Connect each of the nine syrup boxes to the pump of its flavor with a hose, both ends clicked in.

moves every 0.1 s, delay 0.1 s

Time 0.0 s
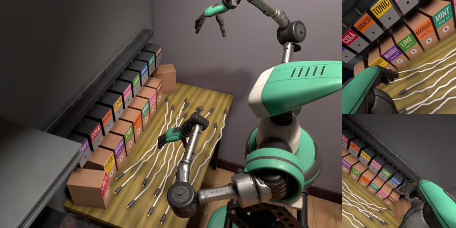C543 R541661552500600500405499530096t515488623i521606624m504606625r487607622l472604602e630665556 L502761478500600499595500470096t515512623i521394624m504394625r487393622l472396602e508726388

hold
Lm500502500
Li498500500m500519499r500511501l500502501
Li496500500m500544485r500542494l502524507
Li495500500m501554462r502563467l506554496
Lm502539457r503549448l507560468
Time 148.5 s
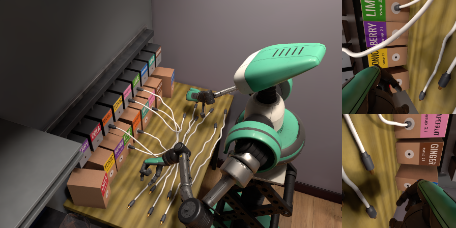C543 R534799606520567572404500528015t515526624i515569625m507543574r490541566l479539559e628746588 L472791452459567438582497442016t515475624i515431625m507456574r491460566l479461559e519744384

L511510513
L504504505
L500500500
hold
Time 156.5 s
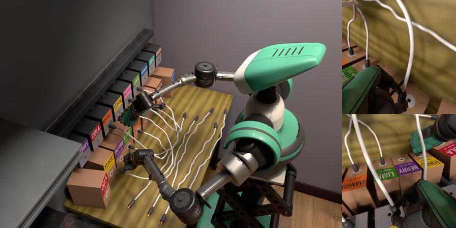C543 R446744514451537579480583449004t514534624i518560626m507545562r490544555l477542551e537707537 L439795469418556491470444423004t517467624i515440626m507455563r490457555l478458550e511734387

R497511512500503499500 L495514496499505497500
R498508508 L494509498499503498500
R497504505 L495505500
R496502503 L496502502
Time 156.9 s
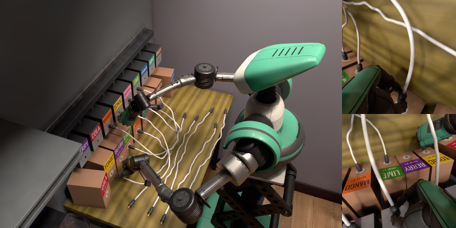C543 R444748519455537581479584450004t515534624i518560626m507545562r490544555l477542551e537709538 L437801468419559496463445425004t515467624i517441626m507455563r490457555l478458550e511735388

R496502502t504519493 L496502503
R496502501 L496502503t502481493
R496502501 L496502502
R496501501500500501500 L496500502500501500500
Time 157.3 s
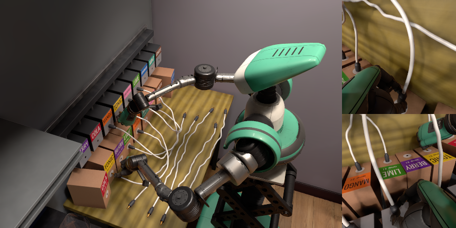C543 R443750520455537581478584450004t516534624i518560626m507545562r490544555l477542551e537709536 L435803469420559496463445426004t515467624i517441626m507455563r490457555l478458550e510736390

R496499501500501501500 L495497502500502499500t503477491i503524489
R496499501501502502500 L494496501499502498500t503473489i504528487
R496499501501502502500 L494497501499502498500t504469486i506532484
Rt502523491i502475489l501500500 Lt504466483i507535481
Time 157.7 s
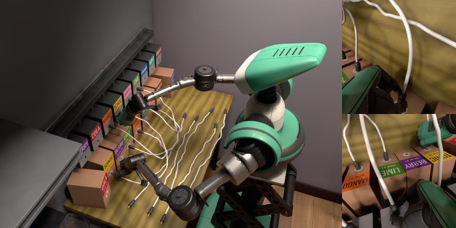C543 R442750520455536582477584450004t517534624i518560626m507545562r490544555l477542551e537710534 L434802469420561497460445427004t516467624i516441626m507455563r490457555l478458550e510736391

R497499501500500501500t502527489i503471486 L497498501t504462480i508538478
Rt503530486i504468483 Lt505461479i509540476
R498500502t504534483i505464480
Rt504537480i507461477
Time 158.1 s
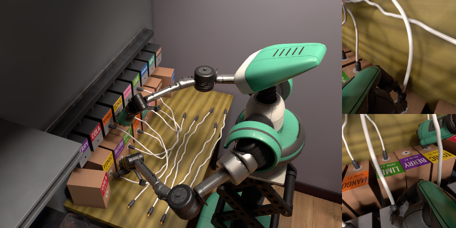C543 R441750520456535582475583451003t517534624i517560626m507545562r490544555l478542551e536710534 L434802469421561498459445427003t516466624i516440626m507455563r490457555l478458550e509735392

Rt504538479i509460476
hold
Rt503537480i509459475 Lt504463480
hold
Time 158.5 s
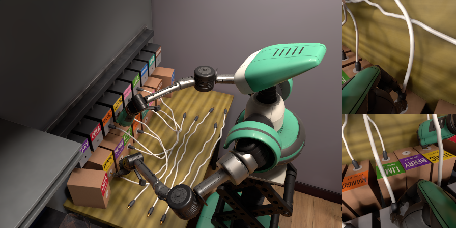C543 R441750520455535582475583451002t518536623i515561626m507545562r490544555l478542551e536710534 L434802469421561498459445427003t516465623i516440626m507455563r490457555l478458550e509735392

Lt504464481i508539477
L500500500
L503501500501498502500
L506501499501497503500t504465482i508538478
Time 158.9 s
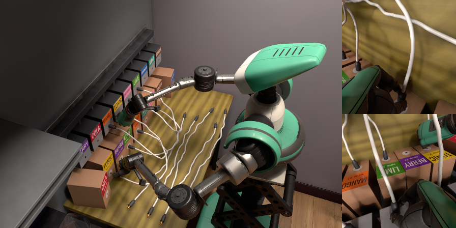C543 R441750520455535582475583451002t518536623i515561626m507545562r490544555l478542551e536710534 L434802469421561498459445427003t516466623i516440626m507455563r490457555l478458550e509735392

L509499498t503472487i506531484m500500499
Rt501536481 L510494499t502480492i504524490r500499499l500500499
L509488501t501483494i503520492
L507484503i503520492l501500500
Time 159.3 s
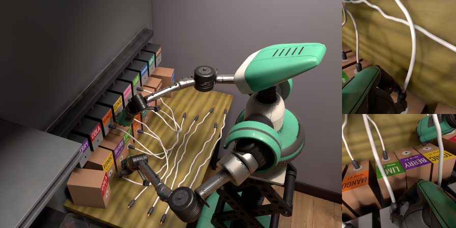C543 R441750520456535582475583451002t518536623i515561626m507545562r490544555l478542551e536710534 L437801468419559496463445426004t515466624i516440626m507455562r490457555l478458550e511735389

L504481503499502497500t502481494r500500501
L503484502498504496500
L501490502t502479492i504521491m499500501l500500501
Lt502480493i504520492
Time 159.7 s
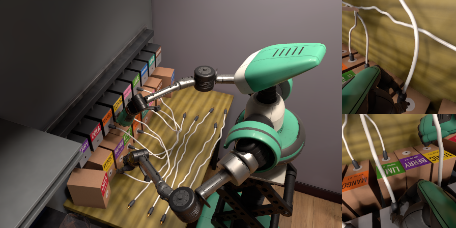C543 R441750520456535582475583451002t518536623i515561626m507545562r490544555l478542551e536710534 L439794469421561498459445427004t515467624i516441626m507455562r490456556l478458550e510733388

Lt502481493
hold
hold
hold
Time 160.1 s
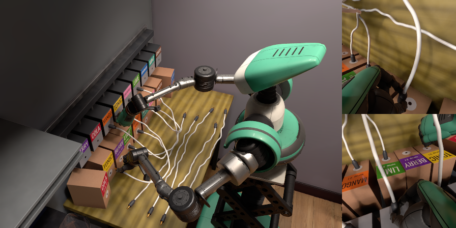C543 R441750520456535582475583451002t518536623i515561626m507545562r490544555l478542551e536710534 L439794470421562498458445428004t515467624i519440626m506455563r490456556l478458551e510732388

Rt500536481i509458474
L499500500
hold
hold
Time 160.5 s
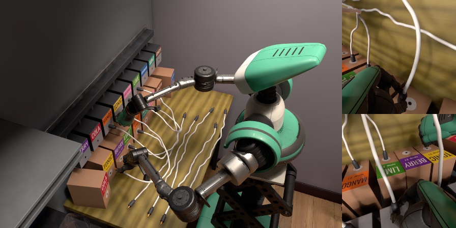C543 R441750520456535582475583451002t517536623i516561626m507545562r490544555l478542551e536710534 L439794470421562498458445428004t515467624i519440626m506455563r490456556l478458551e510732388

Lt504481493
hold
L500501500
L497506498501497501500
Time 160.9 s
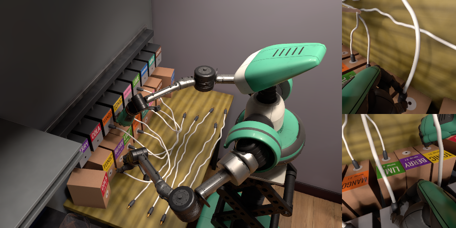C543 R441750520456535582475583451002t517536623i516561626m507545562r490544555l478542551e536710534 L439794470421562498458445428004t516467624i519440626m506455563r490456556l478458551e510732388

L493512496502495503500
L492515496502493505500
L493515497502493506500
L495511499t504479492i501522491
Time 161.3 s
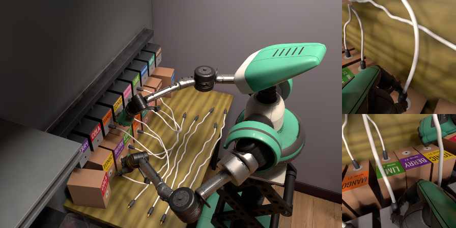C543 R441750520456535582475583451002t517536623i516561626m507545562r490544555l478542551e536710534 L436798468419558494466445424004t516467624i519440626m506455563r490456556l478458551e511734388

Rt500535481 L495507500501498502500t504481493i501520492
L496503501
Li498521491
hold
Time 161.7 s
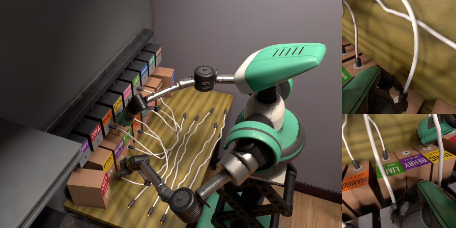C543 R441750520456535582475583451002t517536623i516561626m507545562r490544555l478542551e536710534 L435801468417556492470445422004t517467624i520440626m506455563r490456556l478458551e511737389

hold
Li503519493
hold
hold
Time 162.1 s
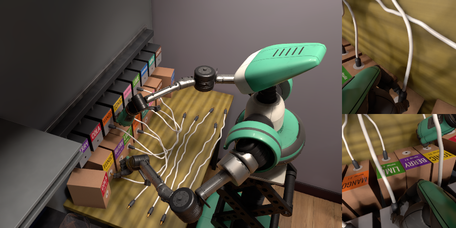C543 R441750520456535582475583451002t517536623i516561626m507545562r490544555l478542551e536710534 L435801468417556492470445422004t519467624i515440626m506455563r490456556l478458551e511737389

Lt499481493
Rt499535481i509457473
hold
hold
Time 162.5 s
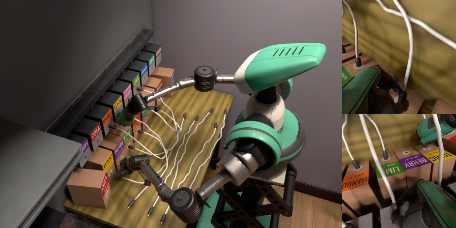C543 R441750520456535582475583451002t516536623i516561626m507545562r490544555l478542551e536710534 L435801468417556492470445422004t519467624i515440626m506455563r490456556l478458551e511737389

hold
hold
Lt499481493i504520492
hold
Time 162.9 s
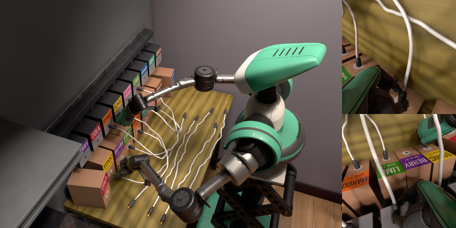C543 R441750520456535582475583451002t515536623i516561626m507545562r490544555l478542551e536710534 L435801468417556492470445422004t519467624i515440626m506455563r490456556l478458551e511737389

R498499501 L499500500499502498500
L498501501498508494500
L497501502497512493500
L496501502498508495500t500480493i502522491
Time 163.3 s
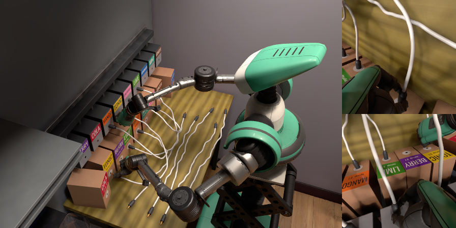C543 R441750520456535582475583451002t515536623i516561626m507545562r490544555l478542551e536710534 L434801468420559497462445426004t517466624i518440626m506455563r490456556l478458551e510736390

L497502502499503498500t500482493i502521491
L497502503
L496502503
L495499502500501499500
